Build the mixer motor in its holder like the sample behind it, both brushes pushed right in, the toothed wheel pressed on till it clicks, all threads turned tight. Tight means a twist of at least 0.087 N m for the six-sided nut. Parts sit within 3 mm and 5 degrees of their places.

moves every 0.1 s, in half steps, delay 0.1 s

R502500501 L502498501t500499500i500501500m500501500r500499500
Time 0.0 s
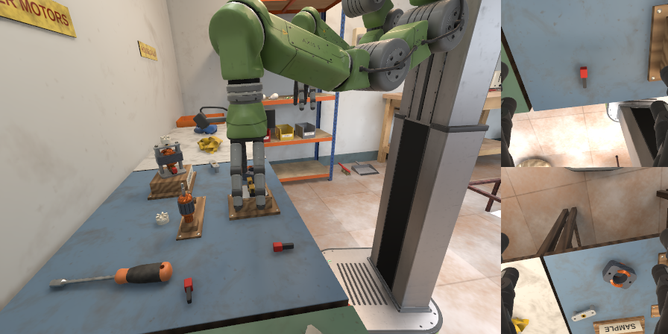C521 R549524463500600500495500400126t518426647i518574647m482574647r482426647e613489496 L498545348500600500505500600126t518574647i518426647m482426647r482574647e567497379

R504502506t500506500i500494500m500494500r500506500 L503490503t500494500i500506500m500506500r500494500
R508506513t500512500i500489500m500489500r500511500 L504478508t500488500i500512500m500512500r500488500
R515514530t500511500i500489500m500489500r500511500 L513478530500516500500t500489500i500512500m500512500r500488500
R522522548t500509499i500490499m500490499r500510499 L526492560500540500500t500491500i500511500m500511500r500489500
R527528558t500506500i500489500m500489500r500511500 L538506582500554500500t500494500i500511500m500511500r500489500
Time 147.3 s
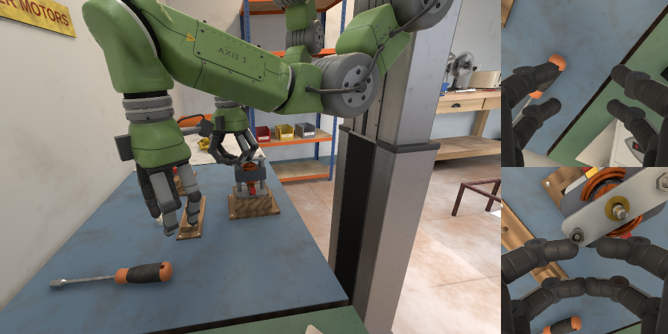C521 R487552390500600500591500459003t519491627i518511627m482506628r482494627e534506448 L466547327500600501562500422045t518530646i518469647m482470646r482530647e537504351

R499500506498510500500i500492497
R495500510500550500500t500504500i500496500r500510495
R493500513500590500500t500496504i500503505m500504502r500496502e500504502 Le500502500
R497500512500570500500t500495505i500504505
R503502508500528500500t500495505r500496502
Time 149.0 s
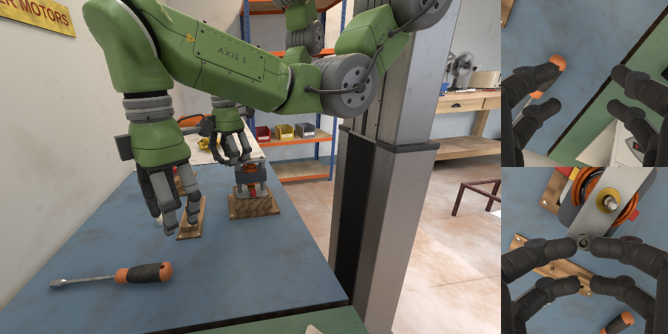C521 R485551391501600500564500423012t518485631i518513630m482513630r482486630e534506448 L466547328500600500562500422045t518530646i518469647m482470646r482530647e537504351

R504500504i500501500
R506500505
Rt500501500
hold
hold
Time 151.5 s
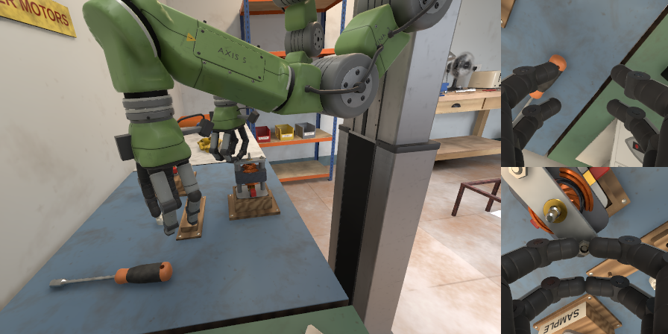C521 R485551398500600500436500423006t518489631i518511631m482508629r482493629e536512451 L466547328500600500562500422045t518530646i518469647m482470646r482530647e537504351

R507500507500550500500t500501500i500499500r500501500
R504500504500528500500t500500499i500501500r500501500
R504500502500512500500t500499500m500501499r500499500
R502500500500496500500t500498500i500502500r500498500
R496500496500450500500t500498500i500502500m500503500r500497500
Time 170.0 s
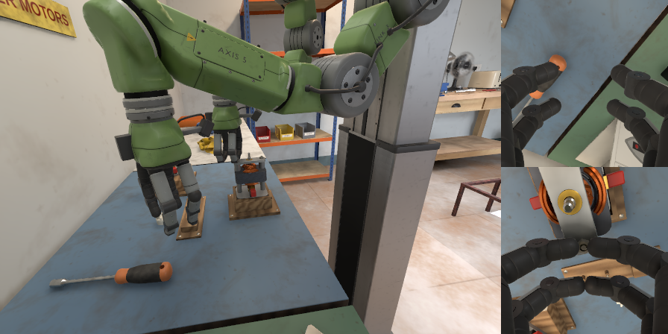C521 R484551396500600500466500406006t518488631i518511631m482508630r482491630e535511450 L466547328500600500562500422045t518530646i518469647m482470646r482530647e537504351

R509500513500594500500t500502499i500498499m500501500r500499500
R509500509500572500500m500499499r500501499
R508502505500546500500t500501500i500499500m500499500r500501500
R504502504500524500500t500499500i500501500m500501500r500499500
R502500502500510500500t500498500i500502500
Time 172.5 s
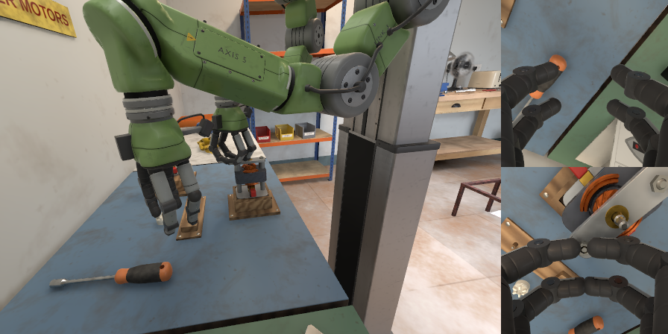C521 R486551392500600499568500427004t518490630i518510630m482506628r482494628e534507449 L466547328500600500562500422045t518530646i518469647m482470646r482530647e537504351

R493500515500618500500t500501500i500496498
R496500518500620500500t500502499m500499500r500501500
R498500518500618500500
R502500518500618500500i500496498
R506500519500612500500m500499499
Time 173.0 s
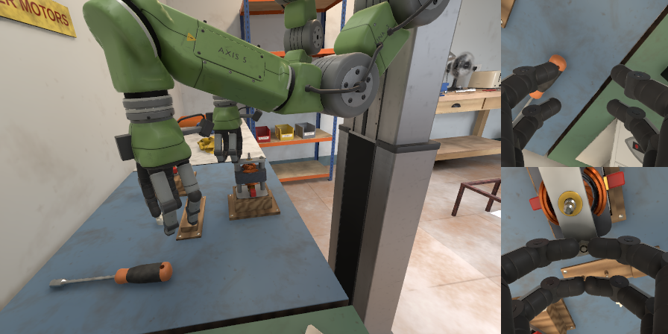C521 R485551396499600500466499406005t518489630i518510630m482507629r482493629e535511450 L466547328500600500562500422045t518530646i518469647m482470646r482530647e537504351

R509500515500594500500t500502499m500500499r500500499
R507500509500572500500t500501500i500497499r500500499
R505500507500546500500t500501500i500499500m500499500r500501500
R504500504500524498500t500499500i500501500m500500501r500500501
R502502504500510498500t500499500i500502500m500501501r500499501
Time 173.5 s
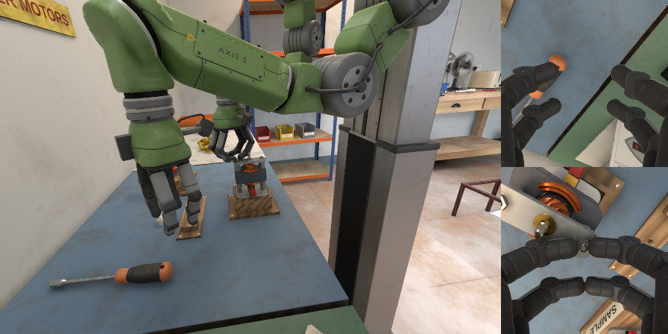C521 R486551398500600500419500441007t518488630i518511631m482507629r482493629e536513451 L466547328500600500562500422045t518530646i518469647m482470646r482530647e537504351

R502502502t500498500i500502500m500502500r500497500
Rt500497500i500503500m500503500r500497500
Rt500496500i500503500m500504500r500496500
Rm500503500
R502498500500494502500t500499500
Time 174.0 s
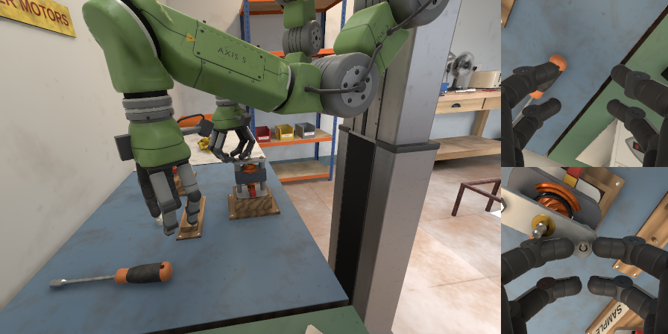C521 R486552398500600500419500442015t518484630i518515631m482511629r482489629e536513451 L466547328500600500562500422045t518530646i518469647m482470646r482530647e537504351

R498498496500456502500t500501500i500501500
R493498491500410500500m500503500r500498500
R493500487500388500500m500503501r500498501
R495500485500384500500m500503501r500498501
R500498484500382500500r500498501
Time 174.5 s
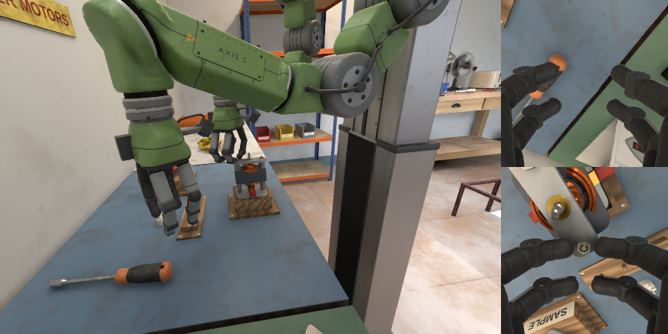C521 R484552395500600500482500402015t518485630i518515631m482514630r482486630e535511450 L466547328500600500562500422045t518530646i518469647m482470646r482530647e537504351

R503498484500386502500t500503500i500498500m500498500r500502500e498480496
R505498488500416502500t500505500i500495500m500496500r500504500
R507498495500452500500
R504500498498480500500t500501499i500498499m500498499r500502499
Rt500504497i500494496m500494496r500506496
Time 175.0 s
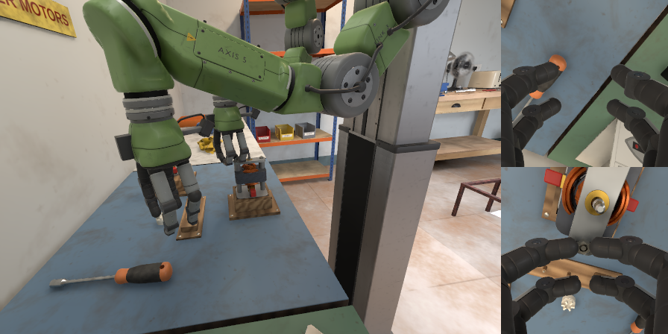C521 R485551393500600500545500411007t518488631i518512631m482511630r482489630e534508449 L466547328500600500562500422045t518530646i518469647m482470646r482530647e537504351

R502500502500500500500t500507495i500489493m500489493r500511493
Rt500508495i500489493
Rt500508496i500488494m500491496r500509496
R502498502500506500500i500487493
R501498508500544500500t500509496m500491496
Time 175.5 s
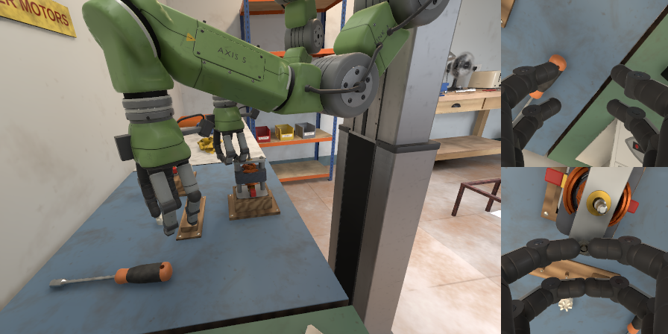C521 R485551393500600500544500410005t518490630i518510630m482506628r482494628e534508449 L466547327500600500562500422045t518530646i518469647m482470646r482530647e537504351

R499500514500590500500t500508496i500488494m500492496
R500500518500612500500t500506497i500490495m500494497r500506497
R504500518500618500500t500504498i500493497m500497499r500503499
R508500517500618500500t500503499i500495498m500499500r500501500
R511500515500612500500t500502499i500496498m500501500r500500501
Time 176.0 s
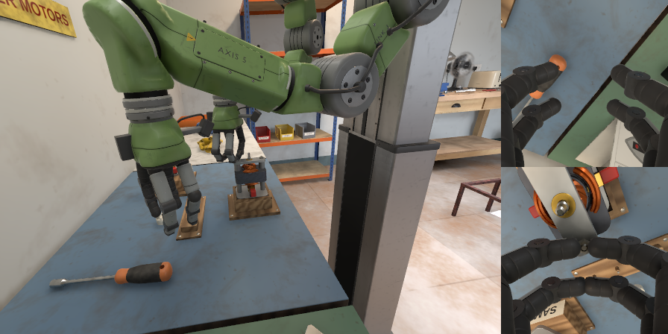C521 R485551397500600500451500413005t518490630i518511630m482506628r482494629e536511451 L466547328500600500562500422045t518530646i518469647m482470646r482530647e537504351

R509500511502576500500i500497498m500501500r500499500
R506500505502534500500t500501499i500498499m500501500r500499500
R504500502500516500500t500501500i500499500m500499500r500500499
R504500502500516502500t500499500i500500501m500499500
Rt500499500i500501500m500501500r500499500
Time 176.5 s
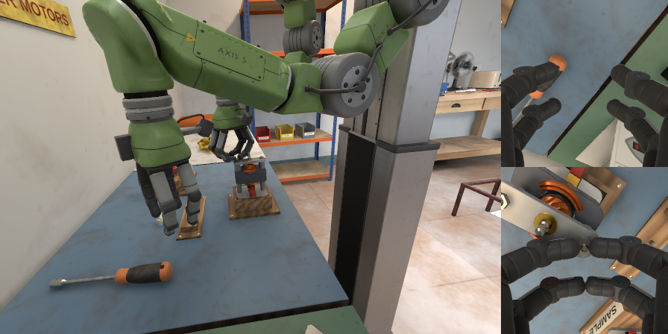C521 R486551398500600500420500440006t518489630i518511631m482507629r482493629e536513452 L466547328500600500562500422045t518530646i518469647m482470646r482530647e537504351

R502500500500498500500t500498500i500502500m500502500r500498500
R496500498500456500500t500497500i500503499m500503500r500497500
R491500491500410500500t500496500i500504500m500504500r500496500
R493500487500388500500i500503500m500504500r500496500
R495498485500384500500t500499500i500501500m500504501r500496501
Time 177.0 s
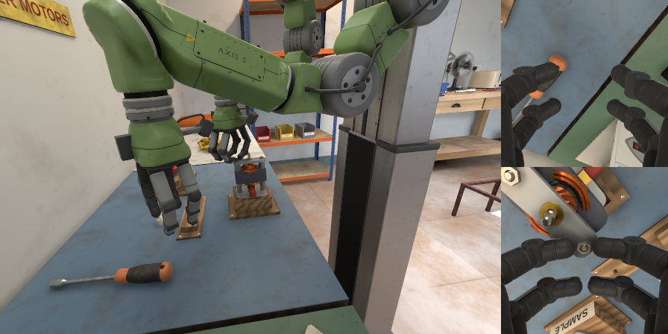C521 R485552396500600500461500408015t518485630i518515630m482511629r482489629e535511450 L466547328500600500562500422045t518530646i518469647m482470646r482530647e537504351

R500498484500382500500
R504498482500382500500m500502501r500498501
R507498485498382500500r500498501
R511500487498384500500t500503500i500498500m500499501r500501501
R513500491500394502500t500505500i500495500m500496501r500504501e504482502
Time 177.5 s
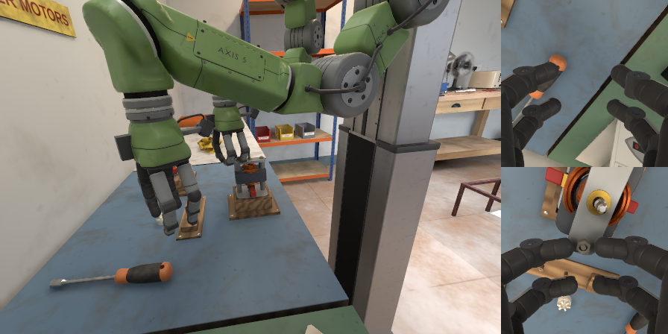C521 R485551392500600500565499424014t518485630i518515630m482514630r482486630e534508449 L466547328500600500562500422045t518530646i518469647m482470646r482530647e537504351

R513500493500408502500e506482505
R510498497500442500500t500500499i500499499m500499499r500501499
Rt500503498i500495497m500495497r500505497
Rt500506496i500490494m500491494r500509494
Rt500508495i500488493m500488493r500511493
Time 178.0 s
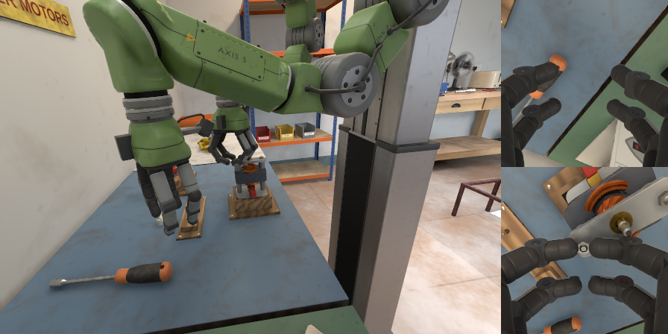C521 R487551391500600500591500459006t518489629i518511629m482507628r482493628e535505449 L466547328500600500562500422045t518530646i518469647m482470646r482530647e537504351

Rm500492495
R502500502500506500500t500509496i500487494m500491496r500509496
R495500506500544500500i500487493
R491500509500588500500
R491500513500612500500t500507496i500489494m500493496r500507496
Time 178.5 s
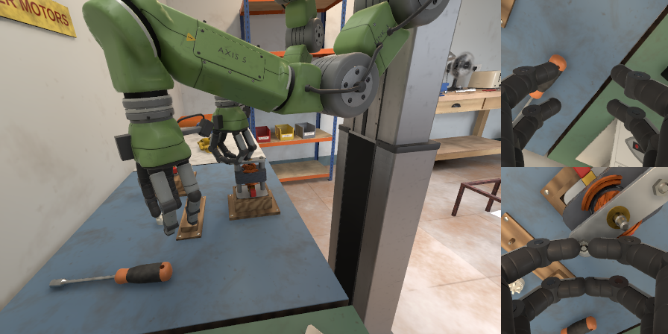C521 R486551392500600500573500432005t519490630i518511630m482506628r482494628e534506449 L466547328500600500562500422045t518530646i518469647m482470646r482530647e537504351

R493502515500620500500t500505497i500492495m500496497r500504497
R494502518500620502500t500504498i500494497m500498499r500502499
R498500518500618502500t500503499i500496498m500499500r500501500
R502500518500618500500t500502499m500500501r500500501
R506502519500616500500
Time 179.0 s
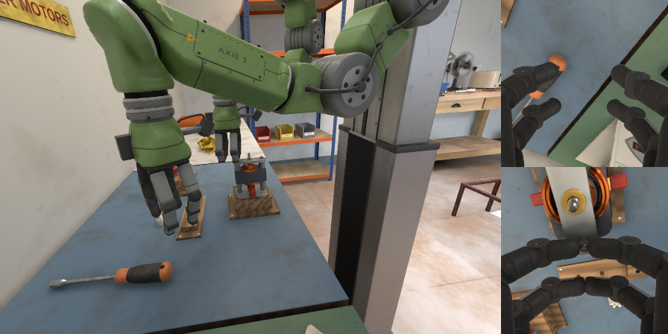C521 R485551396500600500472500404005t519490630i518511630m482507629r482493629e535511450 L466547328500600500562500422045t518530646i518469647m482470646r482530647e537504351

R509502515500600500500i500497499
R509500511500580500500t500501500m500500499r500500499
R507500507502554500500i500499500m500500499r500500499
R506502505502530500500t500499500i500501500m500501500r500499500
R504502502500512500500
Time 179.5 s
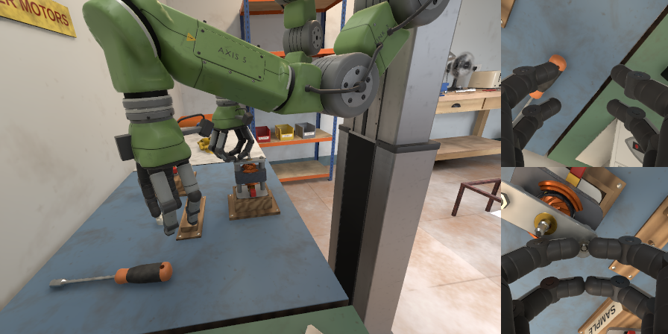C521 R486551398500600500420500440006t519489630i518511630m482507629r482492629e536513451 L466547328500600500562500422045t518530646i518469647m482470646r482530647e537504351

R502500502t500498500i500502500m500502501r500498501
Rt500497500i500503500m500503500r500497500
Rt500496500i500504500m500504500r500496500
Rt500498500i500502500m500505500r500495500
R500500500500486500500m500505501r500496501
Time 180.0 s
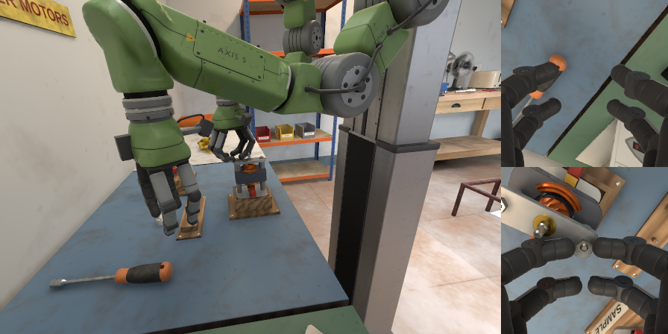C521 R486551398500600500419500441014t519485630i518515630m482512629r482488629e536513452 L466547328500600500562500422045t518530646i518469647m482470646r482530647e537504351

R495500493500442500500i500500501r500497501
R491500489500402500500r500498501
R493500485498384500500
R498498484498382500500
R502498484500382500500
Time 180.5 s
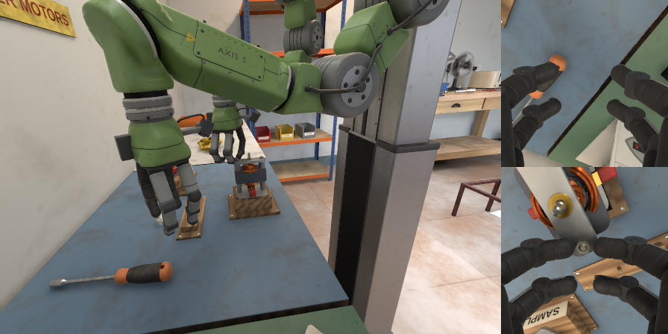C521 R484552395500600500489500401014t519485630i518515630m482515630r482485630e534510449 L466547328500600500562500422045t518530646i518469647m482470646r482530647e537504351

R505500484500382502500
R507500485500382502500
R511498487500386500500t500504500i500496500m500497500r500504500e502480500
R513498491500398500500t500505500i500495500m500496500r500505500
R512500497500418500500m500495500
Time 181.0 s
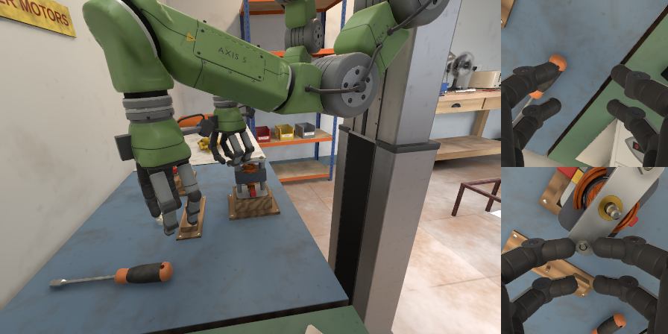C521 R486551391500600500581500441009t519488630i518512631m482513630r482488630e534506449 L466547328500600500562500422045t518530646i518469647m482470646r482530647e537504351

R508500499498454500500t500500499i500498498m500498498r500502498
Rt500503497i500493495m500494496r500506496
Rt500507495i500488492m500490493r500510493
Rm500490494r500510494
Rt500508496i500487493m500492496r500508496
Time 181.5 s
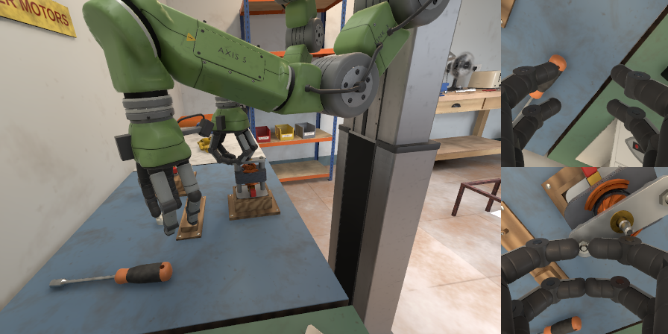C521 R487552391500600499591500459006t519489629i518511629m482507627r482494627e535506449 L466547328500600500562500422045t518530646i518469647m482470646r482530647e537504351

R500498504500514500500i500486493
R495500508500558500500t500509496m500492496r500508496
R491500511500598500500t500508496m500492496
R491500513500616500500t500507497i500488494m500493497r500507497
R493500515500618500500t500506497i500489495m500495498r500505498
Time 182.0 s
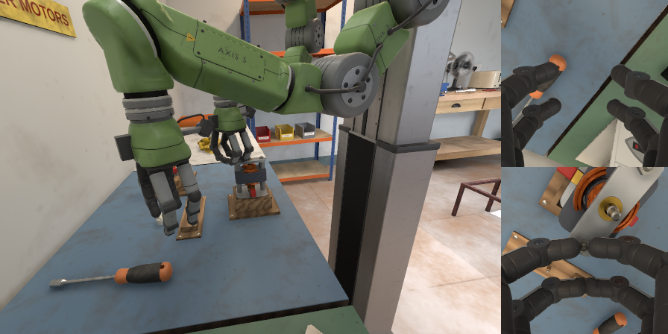C521 R485551392500600499551499414005t519490630i518510630m482506627r482494628e534508449 L466547328500600500562500422045t518530646i518469647m482470646r482530647e537504351

R496500518500618500500t500505497i500491495m500496498r500504498
R500500518500618500500t500504498i500493496m500498499r500502499
R504502518502618500500t500503499i500495497m500500501r500499500
R506502517502612500500t500502499i500497498m500501501r500499501
R509500513500594500500
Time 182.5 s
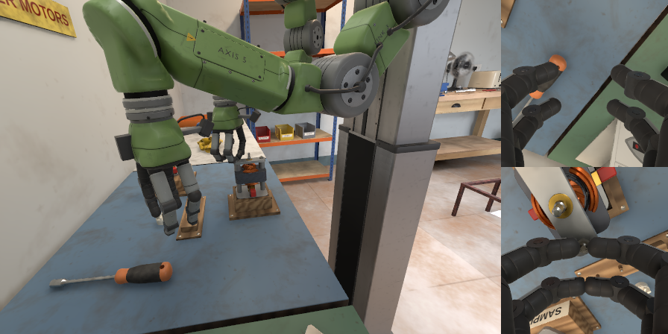C521 R485551397500600500448500415005t519489630i518510630m482507629r482493629e535511450 L466547328500600500562500422045t518530646i518469647m482470646r482530647e537504351

R509500509500572500500t500501499i500498499
R508500505500546500500t500501500i500499500
R504500502500524500500t500499500i500501500r500500499
R502500502500510500500t500499500m500501500r500499499
R500500500500488500500t500498500i500502500m500502500r500498500
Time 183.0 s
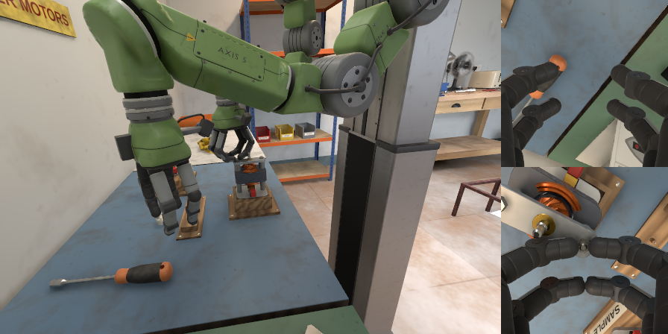C521 R486551398500600500419500442008t519488630i518511630m482508629r482492629e536513451 L466547328500600500562500422045t518530646i518469647m482470646r482530647e537504351

R497500494500442500500t500497500i500503500m500503500r500497500
R493500489500400500500t500496500i500503500m500503500r500497500
R493500487500384502500t500498500m500504500r500496500
R497500486500382502500m500504501r500496501
R502498484500382500500
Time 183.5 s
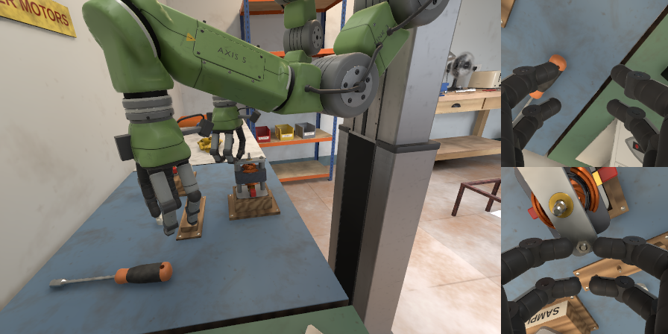C521 R484552395500600500489500401014t519484630i518514630m482512629r482488629e535510450 L466547328500600500562500422045t518530646i518469647m482470646r482530647e537504351

R505498484500384500500i500501500r500498501
R507500485500384500500e498480498
R511500487500386500500t500505500i500496500m500497501r500503501
R513498491498396500500m500496501
R513498495498418500500r500504501
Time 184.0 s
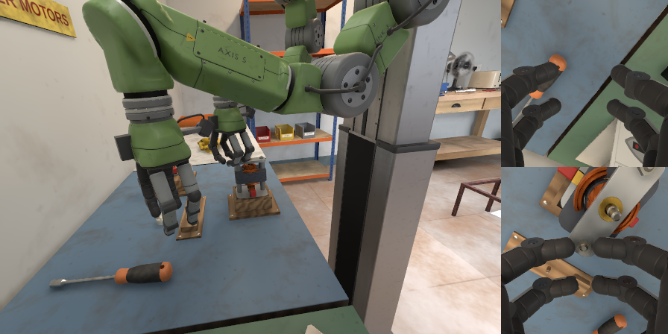C521 R486552391500600500581500442009t519488630i518513630m482512631r482488630e534506449 L466547328500600500562500422045t518530646i518469647m482470646r482530647e537504351

R508500499500454500500t500502499i500497498m500497498r500503498
Rt500505497i500492495m500492495r500508495
Rt500508495i500487492m500488492r500512492
Ri500488493r500509494
Rt499509495i500486492m500491495r500509495
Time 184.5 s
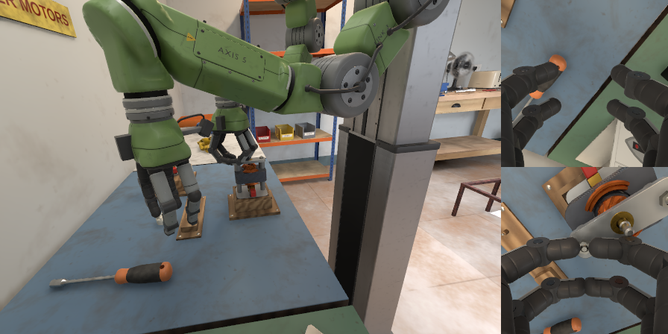C521 R487552391501600500591500459006t519490629i518511630m482506627r482494627e534505449 L466547328500600500562500422045t518530646i518469647m482470646r482530647e537504351

R500498502500516502500r500509496
R493498505500558502500t500508496i500487493m500492496r500508497
R489500509500598500500t500507496i500488494m500493497r500506497
R491500513500616500500t500506497i500490495m500495498r500504498
R493500515500618500500t500504498i500493497m500498499r500502500
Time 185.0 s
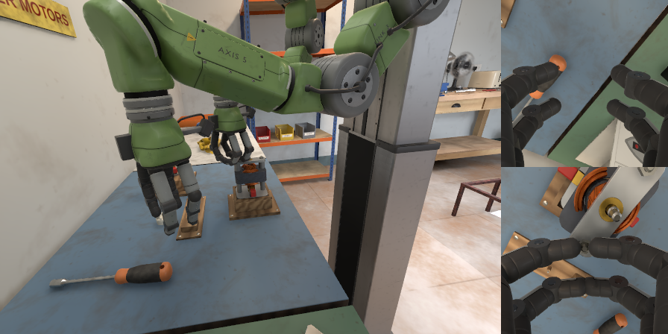C521 R485552393500600500551500414005t518490630i518511630m482506628r482494628e534508449 L466547328500600500562500422045t518530646i518469647m482470646r482530647e537504351

R496500518500618500500t500503499i500495498m500499500r500500501
R498500518500618500500t500502499i500496498m500501500r500499501
R502500518500618500500t500501499m500501500r500499500
R506500517500612500500i500497499m500501501r500498501
R509500513500594500500r500499500
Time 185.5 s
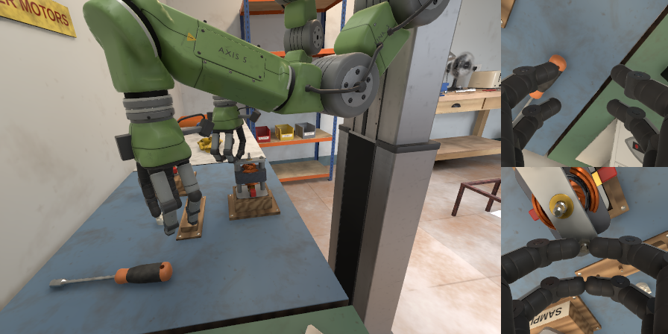C521 R485551397500600500448500415006t518489630i518511630m482508629r482492629e535512451 L466547328500600500562500422045t518530646i518469647m482470646r482530647e537504351

R507500509502572500500i500498499
R505500507502546500500t500501500i500499500m500500499r500501500
R504500504500524500500t500499500i500501500r500500499
R504500502500510500500i500502500m500502499r500499500
Rt500498500i500503500m500503500r500498500
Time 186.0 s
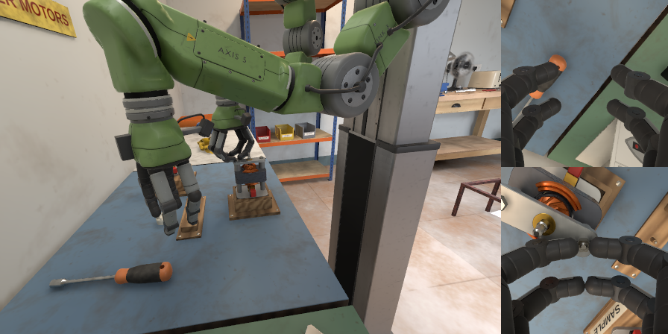C521 R486551398500600500419500442008t518488630i518512630m482508629r482492629e536513451 L466547328500600500562500422045t518530646i518469647m482470646r482530647e537504351

Rt500497500i500503500m500503500r500497500
R502500500t500497500i500503500m500503500r500496500
Ri500501500m500504501r500496501
R498500498500468500500r500496501
R493500491498422500500m500503501r500497501
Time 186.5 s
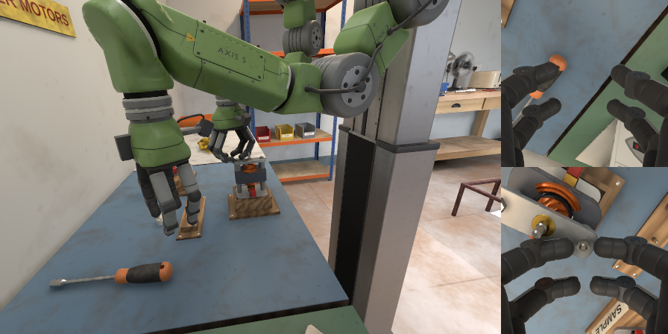C521 R486552398500600500424500435014t518485630i518515630m482513629r482487630e536513451 L466547328500600500562500422045t518530646i518469647m482470646r482530647e537504351

R493500487498392500500
R495500485500384500500
R500498484500382502500
R502498484498382502500t500501501m500500501r500500501
R505500486500396500500t500505501i500495501m500496501r500504501e498482496
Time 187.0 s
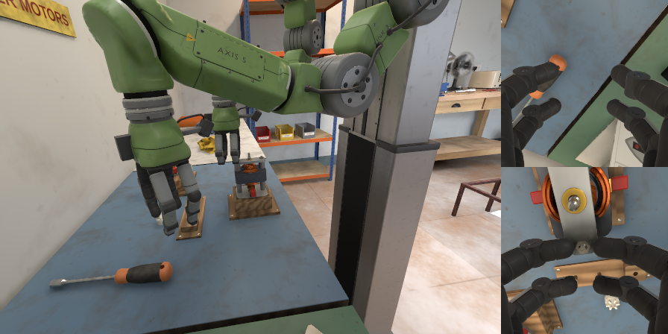C521 R484552394500600500520500402014t518485630i518515630m482515630r482485630e534510449 L466547328500600500562500422045t518530646i518469647m482470646r482530647e537504351

R507500491500418500500t500505500i500495500
R507500495500448500500t500501499i500499499m500499499r500501499
R504500498t500503497i500495496m500495496r500505496
R502500500500496500500t500506496i500490494m500490494r500510494
Rt500508495i500488493m500488493r500512493
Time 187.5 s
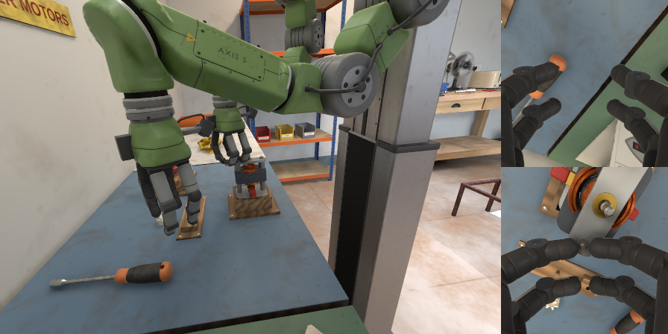C521 R485552392501600500558500419005t518489629i518510629m482508627r482492628e534507448 L466547328500600500562500422045t518530646i518469647m482470646r482530647e537504351

Rt500506497i500491495m500493496r500507496
Rt500509496i500488494m500492496r500508496
R499500506500532500500i500487493r500509496
R497500512500578500500m500491496
R497500516500608500500
R500500518500618502500t500507497i500489495m500494497r500506497
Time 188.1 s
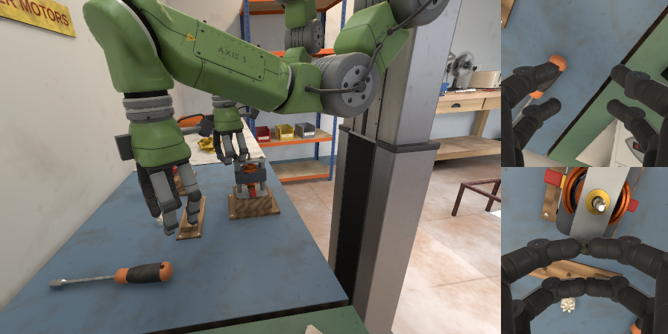C521 R484552394501600500524500403005t518490630i518511630m482506628r482494628e534509449 L466547328500600500562500422045t518530646i518469647m482470646r482530647e537504351

R504500518500618502500t500505497i500492496m500496498r500504498
R508500519500618500500t500504498i500494497m500498499r500502499
R509502515500600500500t500503499i500495498m500499500r500501500
R509502509500570500500t500502499i500497498m500501500r500499500
R508500505500544500500t500501499i500498499
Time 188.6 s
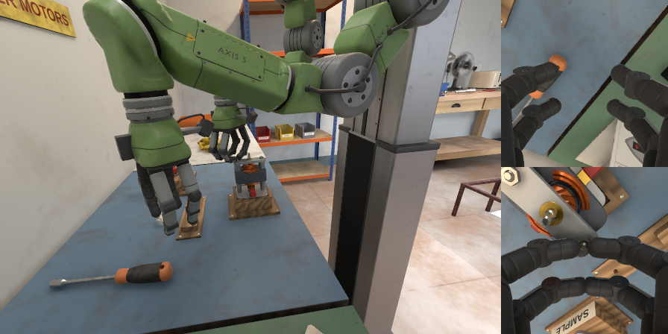C521 R485551398500600499431500427005t518490630i518510630m482507628r482494629e536512451 L466547328500600500562500422045t518530646i518469647m482470646r482530647e537504351

R506500503500528500500t500500499i500499500m500499500r500501500
R504500502500514500500t500499500i500501500m500500499r500500499
Rt500498500i500502500m500501500r500499500
R498502498500470500500t500497500i500503500m500502499r500498499
R493500491500422500500t500496500i500504500m500503500r500497500
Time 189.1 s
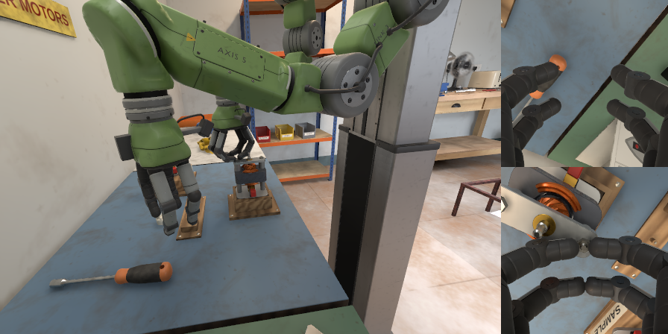C521 R486552398500600499421500439008t518488630i518512630m482508628r482492628e536513451 L466547328500600500562500422045t518530646i518469647m482470646r482530647e537504351

R493498487500392500500m500503500r500497500
R495498485500384502500m500504501r500496501
R498500484500382502500t500500501m500504502r500496502
R502500484500382500500r500496502
R507498485500382500500i500500501m500503502
